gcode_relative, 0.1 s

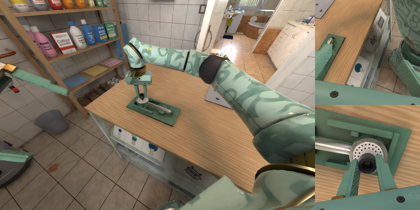R 610 -148 82, -3 0 -100, 48 88 -2, 26. L 386 100 279, -30 -75 -60, -70 59 -40, 110. Base. Camera 194 -35 432, 63 -31 -71, -44 -90 0

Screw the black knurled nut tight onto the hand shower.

T1 G91 G1 X0.2 Y0.9 Z0.0 A0.0 B0.0 C0.0 S14.7
